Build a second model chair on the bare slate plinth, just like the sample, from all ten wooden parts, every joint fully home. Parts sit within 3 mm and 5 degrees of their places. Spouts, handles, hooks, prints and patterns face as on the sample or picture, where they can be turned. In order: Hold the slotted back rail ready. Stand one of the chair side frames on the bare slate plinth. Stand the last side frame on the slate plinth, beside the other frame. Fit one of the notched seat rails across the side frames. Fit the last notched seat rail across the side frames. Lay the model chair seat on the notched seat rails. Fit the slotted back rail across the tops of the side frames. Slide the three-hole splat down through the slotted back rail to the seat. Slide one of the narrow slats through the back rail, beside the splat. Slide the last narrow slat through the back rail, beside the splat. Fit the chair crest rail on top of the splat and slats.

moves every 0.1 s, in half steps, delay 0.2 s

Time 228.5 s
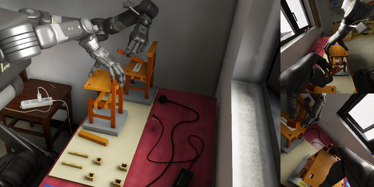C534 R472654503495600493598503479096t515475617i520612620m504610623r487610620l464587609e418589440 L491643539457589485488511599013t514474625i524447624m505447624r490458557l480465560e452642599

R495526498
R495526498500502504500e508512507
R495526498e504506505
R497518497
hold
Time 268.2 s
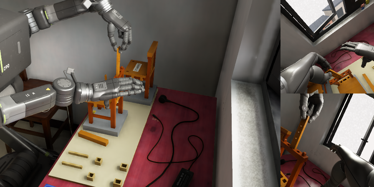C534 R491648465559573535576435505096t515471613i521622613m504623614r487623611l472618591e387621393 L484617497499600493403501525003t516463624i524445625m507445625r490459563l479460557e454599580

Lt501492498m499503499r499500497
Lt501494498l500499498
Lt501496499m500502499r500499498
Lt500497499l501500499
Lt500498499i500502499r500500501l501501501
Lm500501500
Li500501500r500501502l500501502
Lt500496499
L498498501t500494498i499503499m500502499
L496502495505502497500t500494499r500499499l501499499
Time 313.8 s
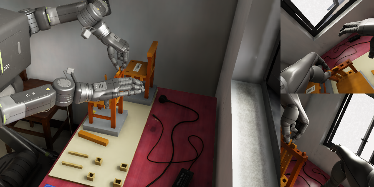C534 R491648465559573535576435505096t515471613i521622613m504623614r487623611l472618591e387621393 L484640502507600500402507519000t515459624i516445625m506455563r490457556l478459551e455607586

hold
L499502503
hold
hold
hold
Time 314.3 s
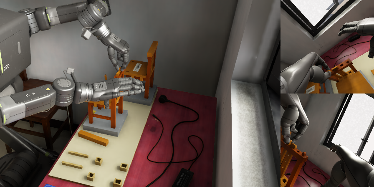C534 R491648465559573535576435505096t515471613i521622613m504623614r487623611l472618591e387621393 L484640502507600500402506519000t515459624i516445625m506455563r490457556l478459551e455608586

hold
hold
L499502503
L499504503
L499506503
L499508503
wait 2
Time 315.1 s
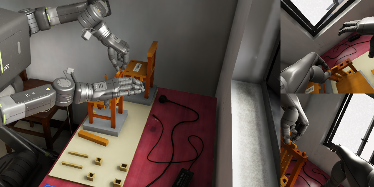C534 R491648465559573535576435505096t515471613i521622613m504623614r487623611l472618591e387621393 L484641502507600500402507519000t515459624i516445625m506455563r490457556l478459551e456608586

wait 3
L496502502t502486495i503515494
L496498502t500499500i500501500
Lt500501500i500499500
Lt500501500i499498500
Lt500502499
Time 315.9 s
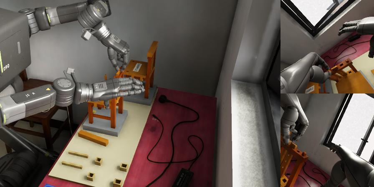C534 R491648465559573535576435505096t515471613i521622613m504623614r487623611l472618591e387621393 L484641502507600500402506519000t515460624i517444625m506455563r490457556l478459551e456608586

Lt500503500i499498500
L499498503t500509500i499493500m500502503r500502503l500501501
Lm500501503r500503504l501502505
Li499496500m500501507r500502506
Lr500500504
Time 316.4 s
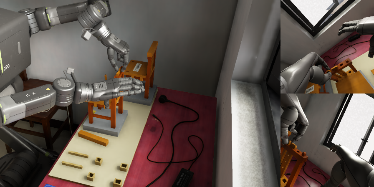C534 R491648465559573535576435505096t515471613i521622613m504623614r487623611l472618591e387621393 L484641502506600500402506519002t515464624i516440625m506455563r490457557l478459551e456608586

L498494501i500501500r500500503l500500502
L498480501m500500502r500500502l500500502
L498470501m500500502r500500502e496480500
L499476503m500500502r500500502l500500502
L497490503m500500502r500500502
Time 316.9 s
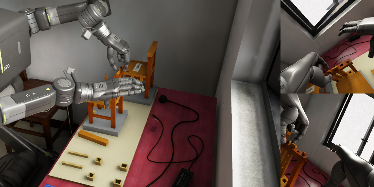C534 R491648465559573535576435505096t515471613i521622613m504623614r487623611l472618591e387621393 L484639502506600500402506519009t515470624i515436625m506456570r490460563l478461557e455608585

Lm500500502
Lm500500502r500500501l501500501
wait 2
L501498502t500497501i500505500
L506498504
Lt500496500i500505500
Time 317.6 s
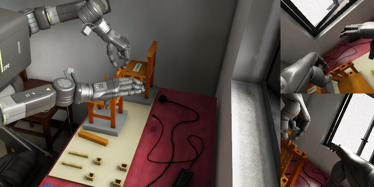C534 R491648465559573535576435505096t515471613i521622613m504623614r487623611l472618591e387621393 L484637503506600500402506519009t515470624i515436625m507457574r490460566l479461559e455605585

Lt500495500i501505500
Lt500495500i501505500
Lt500495500i501506500
Lt500495500i500506500
Lt500495500
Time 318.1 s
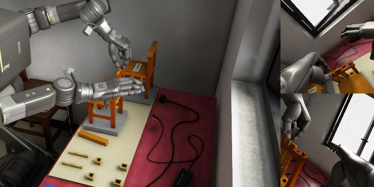C534 R491648465559573535576435505096t515471613i521622613m504623614r487623611l472618591e387620393 L485637503506600500402506519000t515465625i516444626m507457574r490460566l479461560e455605586

Lt500495500
Lt501490497i502510497r500500499l500500499
Lt501495498i501505499m500500497r500500497l500500497
Lt500496498i500503499
L498502501i500502499m500500498r500500499l500500499
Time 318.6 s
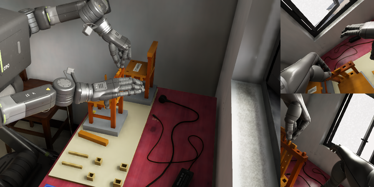C534 R491648465559573535576435505096t515471613i521622613m504623614r487623611l472618591e387620393 L485637503507600500402506519000t515460625i517449625m507457574r490460566l479461559e455605586

L498506501t501493498i501505498m500500499r500500499l500500499
L496510502m500500498r500499498l500499499
L497510503t501494499i501505499
L499512503m500500498l501499499
L499512503t500493498i501509497
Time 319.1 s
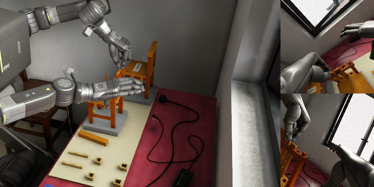C534 R491648465559573535576435505096t515471613i521622613m504623614r487623611l472618591e387620393 L485638503507600500402506519000t515459624i517449625m507457571r490459563l478461556e455606586

L499512503i501510496m500500501r500500501
L501512502501500502500l500501501
Lt502493498
L499512503
Lt502492497i501508497
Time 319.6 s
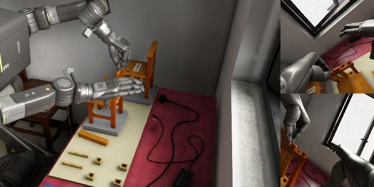C534 R491648465559573535576435505096t515471613i521622613m504623614r487623611l472618591e387621393 L485639503507600500402507519000t514458624i517449625m507457570r490459562l479460556e455607586

Lt502493498i502509497
hold
hold
L495492513
L489474529499502503500t502496499i500506498m500500501r500501501l500500501
L479474560493504503500t501504500i499496500m500500503r500500502l500500502
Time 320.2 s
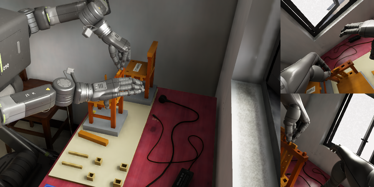C534 R491648465559573535576435505096t515471613i521622613m504623614r487623611l472618591e387621393 L485639503507600500402507519000t514458624i518449626m507457570r490459562l479461557e455607586

L467484590488504503500t502510500i498488501m500500504r500500502
L462494604488504503500t502510500i498484501r500500502l500500502e464518612
L464498603488504503500e452520615
L464500598489506505500i499493499r500501501
L465506596489506505500i500499499
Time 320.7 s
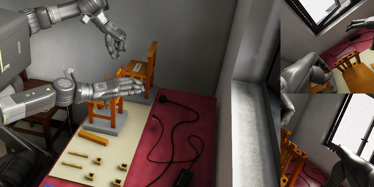C534 R491648465559573535576435505096t515471613i521622613m504623614r487623611l472618591e387621393 L479635520504600493402505522003t515467625i516442627m507457574r490459565l478461559e450609605

L471526584489506505500i500501499r500500501l501500500
L476550571489506505500
L480572556490504507500
L482586548490504507500
L484590542489506505500
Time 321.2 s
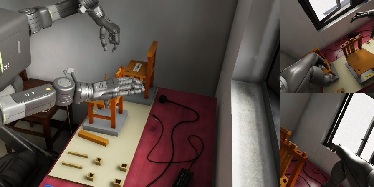C534 R491648465559573535576435505096t515471613i521622613m504623614r487623611l472618591e387621393 L471641543500598482404504526009t515470625i516436626m507456574r490460566l479461559e432618633

L485588538488506503500
L487580524491504504500
L491564509
L494538501498500501500
hold
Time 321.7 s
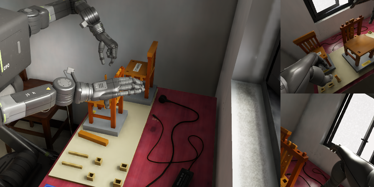C534 R491648465559573535576435505096t515471613i521622613m504623614r487623611l472618591e387621393 L467665554494596473405502530009t515470625i515436625m507456574r490460566l479461559e413626646

hold
hold
hold
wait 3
L499498498
L498498496
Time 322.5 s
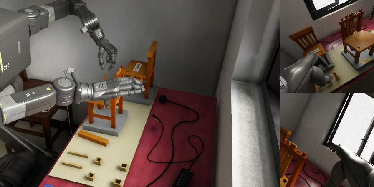C534 R491648465559573534576435505096t515471613i521622613m504623614r487623611l472618591e387621393 L466670554493596472405502530009t515470625i515436625m507456574r490460566l479461559e412627646

L498498496
hold
hold
L495510494503494497500
L492522488504490494500
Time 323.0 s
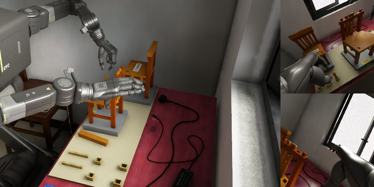C534 R491648465559573534576435505096t515471613i521622613m504623614r487623611l472618591e387621393 L466670553493596472405502530009t515470625i515436625m507456574r490460566l479461559e412627646

L493526485502492495500
L495522489
L497520493501498497500
L497518495
L498510496500500500500
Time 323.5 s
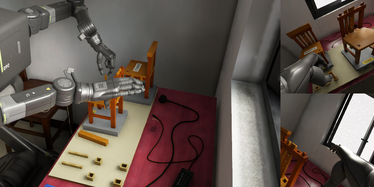C534 R491648465559573534576435505096t515471613i521622613m504623614r487623611l472618591e387621393 L465676551498596473403505525009t515470625i515436625m507456574r490460566l479461559e415629645

hold
hold
L497498499
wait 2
Lt500496500i500503500
L498498501t499494500i500505500
Li500505500
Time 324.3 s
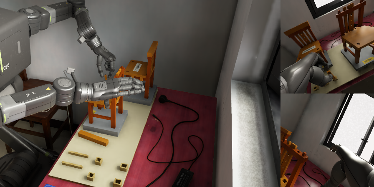C534 R491648465559573534576435505096t515471613i521622613m504623614r487623611l472618591e387621393 L465678550498596473403505525009t515470625i515436625m507456574r490460566l479461559e416630644

Lt500494500i501505500
Lt500494500i500505500
Lt500494500i500505500
Li500504500
Lt501488495i502512495m500500499r500500499l500500499
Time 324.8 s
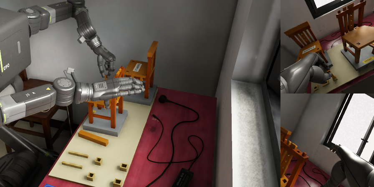C534 R491648465559573534576435505096t515471613i521622613m504623614r487623611l472618591e387621393 L465678550498596473403505525000t515462625i516443626m507456574r490460566l479461559e416630644

Lt503477489i505523489m500500497r500500497l500500497
Lt504469484i506530483
Li506529484m500500497r500500497
Lm500500497r500500497l501499498
L497498499m500500497l501499498
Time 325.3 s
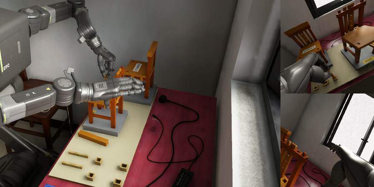C534 R491648465559573534576435505096t515471613i521622613m504623614r487623611l472618591e387621393 L465678550498596473403505525000t515460624i516445625m507456572r490460563l479461557e416630644

Lm500500497r500500497l501499498
Lm500500497r500500497l500500498
hold
Lm500500497r500499497l500500498
hold
Lm500500497l500499498
hold
Lm500499498r499499499
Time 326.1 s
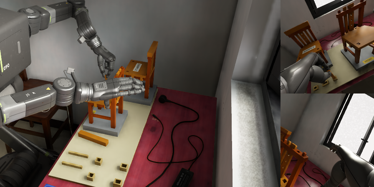C534 R491648465559573534576435505096t515471613i521622613m504623614r487623611l472618591e387621393 L465678550498596473403505525000t515460624i516445625m507456565r491459557l479460552e416630644

L497496499
L497484499
L496470500
L496462502e497484503
L496464500
L497478499
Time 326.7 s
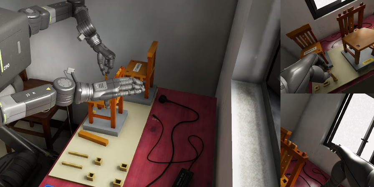C534 R491648465559573535576435505096t515471613i521622613m504623614r487623611l472618591e387621393 L465674550498596473403505525000t514460624i516445625m507455563r490458556l478459551e416629644

L497492499
hold
hold
Lt507471485r500499499
hold
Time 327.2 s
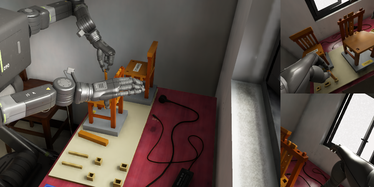C534 R491648465559573535576435505096t515471613i521622613m504623614r487623611l472618591e387621393 L465670550498596473403505525000t513459624i517445625m507455563r490458556l478459551e416627644

hold
L498466496
L500436491500498500500
L502418486
L503416483501498502500
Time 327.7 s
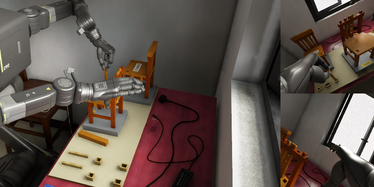C534 R491648465559573534576435505096t515471613i521622613m504623614r487623611l472618591e387621393 L465666550498596473403505525000t514459624i517445625m507455563r490457556l478459551e416627644

L504414480
L503416479e538470472
L503414479499498503500e535466475
L504414480t508471486
L502414481
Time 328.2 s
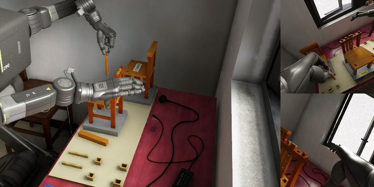C534 R491648465559573534576435505096t515471613i521622613m504623614r487623611l472618591e387621393 L467644545498596473403504523000t514459624i517445625m507455563r490457556l478459551e425621639

L502414481
L504416480501498502500
L504416480
L503420479501498502500
L504422476e521454459
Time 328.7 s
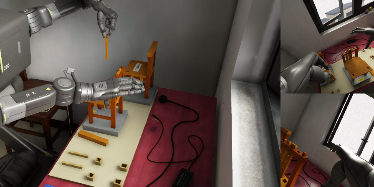C534 R491648465559573534576435505096t515471613i521622613m504623614r487623611l472618591e387621393 L468621540496596473402502522000t514459624i517445625m507455563r490457556l478459551e434612629

L505428469500498500500
L508440461500498500500
L513460448
L516478435501498502500
L520492425
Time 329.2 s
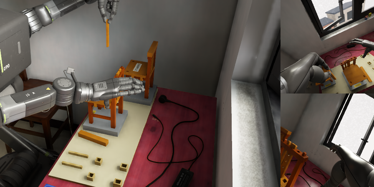C534 R491648465559573534576435505096t515471613i521622613m504623614r487623611l472618591e387621393 L470602531496596474402501520000t514459624i517445625m507455563r490457556l478459551e441600617

L522498419498498501500
L519502418498498501500
L518504421e517484433
L519514423500498500500e514490436
L517524428e514500440
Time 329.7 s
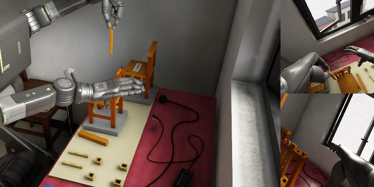C534 R491648465559573535576435505096t515471613i521622613m504623614r487623611l472618591e387621393 L476602510494596474402499519000t514459624i517445625m507455563r490457556l478459551e448594598

L519534432498498501500t509470486i506528485e515508442
L516536440
L508534461
L503532483
L501518497
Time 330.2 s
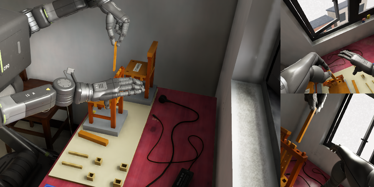C534 R491648465559573535576435505096t515471613i521622613m504623614r487623611l472618591e387620393 L481610491493596474402498518000t517460624i516445625m507455563r490457556l478459551e452594582

Lt503470485
hold
hold
hold
hold
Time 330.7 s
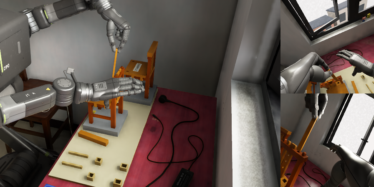C534 R491648465559573535576435505096t515471613i521622613m504623614r487623611l472618591e387620393 L482613490494596473402498518000t519459624i516445625m507455563r490457556l478459551e453597580

Lt501471485
L498496505
hold
hold
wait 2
Lt500471485i506529484
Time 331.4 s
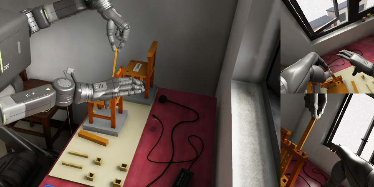C534 R491648465559573535576435505096t515471613i521622613m504623614r487623611l472618591e387621393 L482613490494596473402498518000t519459624i516445625m507455563r490457556l478459551e453596581

hold
hold
L497500503500512496500
L495502504500524491500
L495504504500528491500
L497504503500528491500
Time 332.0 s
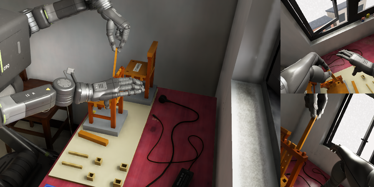C534 R491648465559573535576435505096t515471613i521622613m504623614r487623611l472618591e387621393 L482613490494596474402500521000t517460624i516445625m507455563r490457556l478459551e453597581

L497504503501528488500
L496502502499528489500
L496500502499516494500
hold
hold
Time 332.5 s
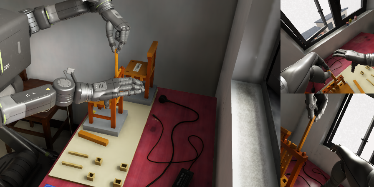C534 R491648465559573535576435505096t515471613i521622613m504623614r487623611l472618591e387621393 L482615490497597476411508546000t515459624i516445625m507455563r490457556l478459551e454602586

L499498503500500500500
hold
hold
hold
hold
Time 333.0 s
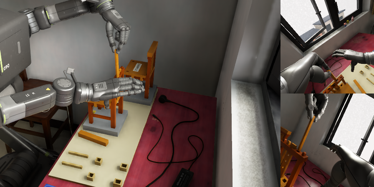C534 R491648465559573535576435505096t515471613i521622613m504623614r487623611l472618591e387621393 L482615491497597476413509548000t515459624i516445625m507455563r490457556l478459551e454602587

hold
hold
Lt505471486l501502502
hold
Ll501502502
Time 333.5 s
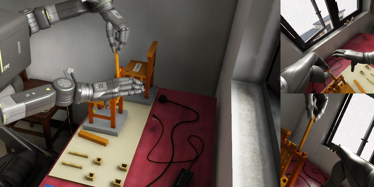C534 R491648465559573535576435505096t515471613i521622613m504623614r487623611l472618591e387621393 L482615491497597476413509548000t515459624i516445625m507455563r490457556l479460552e454602587

Lt504471486l501502502
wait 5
L498496501499488503500
L497496499500474504500e496480486
L497498499500470504500
L498498501498470505500
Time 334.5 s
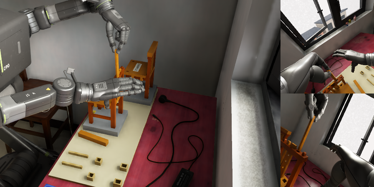C534 R491648465559573535576435505096t515471613i521622613m504623614r487623611l472618591e387621393 L482615490497597475410508542000t515459624i516445625m507455563r490457556l479462554e454602586

L498496501498470505500
L498496501500472504500
L498498501501482502500
L498498501500492500500
hold
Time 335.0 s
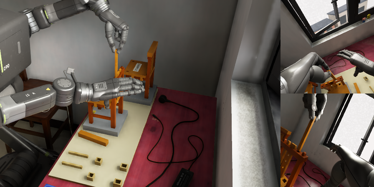C534 R491648465559573535576435505096t515471613i521622613m504623614r487623611l472618591e387621393 L482615490500597474401504516000t515459624i516445625m507455563r490457556l479462554e453597582

hold
hold
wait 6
L499500503499500503500
L497502503
hold
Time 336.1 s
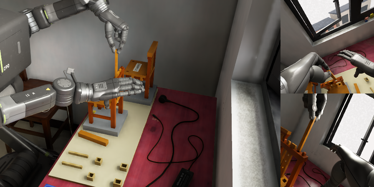C534 R491648465559573535576435505096t515471613i521622613m504623614r487623611l472618591e387621393 L482615490500597474401504515000t515459624i516445625m507455563r490457556l479462554e453597581

hold
L498498501
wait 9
L499500503
L500502504
L500504504
hold
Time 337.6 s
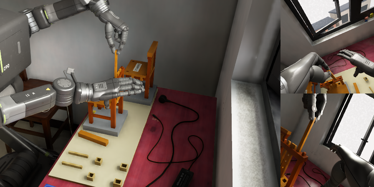C534 R491648465559573535576435505096t515471613i521622613m504623614r487623611l472618591e387621393 L482615490499597474401503515000t515459624i516445625m507455563r490457556l479462554e453597581

L496500502
L496500502
hold
hold
hold
hold
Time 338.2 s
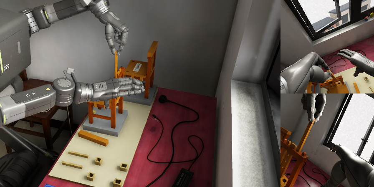C534 R491648465559573535576435505096t515471613i521622613m504623614r487623611l472618591e387621393 L482616490499597474401503515000t515459624i516445625m507455563r490457556l479462554e453598581

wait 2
L499516503
L499532503
L499542503
L498542501e503516507
L496542502
L497540503
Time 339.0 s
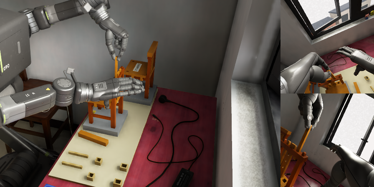C534 R491648465559573535576435505096t515471613i521622613m504623614r487623611l472618591e387621393 L482623490499597474401503515000t515459624i516445625m507455563r490457556l479462554e454601582

L499540503
L499542503
L499542503
L498538501
L498522501
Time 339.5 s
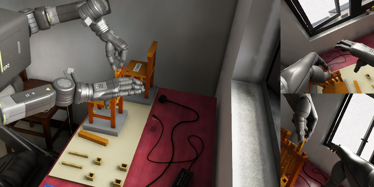C534 R491648465559573535576435505096t515471613i521622613m504623614r487623611l472618591e387621393 L482635490499597474401503515000t515459624i516445625m507455563r490457556l479462554e455606584

L499508503
hold
hold
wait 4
L498498501502500499500
L498500501
